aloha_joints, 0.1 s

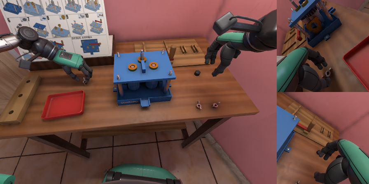R joints 138 67 -122 132 70 -66 67, 458 -190 993, 0 1 -100, 100 4 0, 39, tips 15 20 125, 24 74 125, 6 74 125, -10 40 66, -21 39 60. L joints 94 72 -101 89 130 -61 -78, 484 308 854, 0 -5 -100, -17 98 -5, 29, tips 15 -25 125, 24 -69 125, 6 -69 125, -10 -40 66, -22 -39 60. Torso joints 226. Base. Head 6 46. Camera 141 9 1266, 58 8 -81, 11 -99 -2
[1.649, 1.255, -1.767, 1.554, 2.261, -1.072, -1.366, 0.30, 0.015, -0.025, 0.125, 0.024, -0.069, 0.125, 0.006, -0.069, 0.125, -0.010, -0.040, 0.066, -0.022, -0.039, 0.060, 2.402, 1.172, -2.134, 2.312, 1.217, -1.151, 1.176, 0.41, 0.015, 0.020, 0.125, 0.024, 0.074, 0.125, 0.006, 0.074, 0.125, -0.010, 0.040, 0.066, -0.021, 0.039, 0.060, 0.226, 0.000, 0.000, 0.000, 0.111, 0.804]

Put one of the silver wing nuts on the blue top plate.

[1.615, 1.242, -1.768, 1.540, 2.265, -1.045, -1.390, 0.25, 0.015, -0.029, 0.125, 0.024, -0.066, 0.125, 0.006, -0.066, 0.125, -0.010, -0.041, 0.066, -0.021, -0.039, 0.060, 2.402, 1.173, -2.134, 2.313, 1.217, -1.152, 1.176, 0.41, 0.015, 0.020, 0.125, 0.024, 0.073, 0.125, 0.006, 0.074, 0.126, -0.010, 0.040, 0.066, -0.021, 0.039, 0.060, 0.226, 0.000, 0.000, 0.000, 0.111, 0.803]
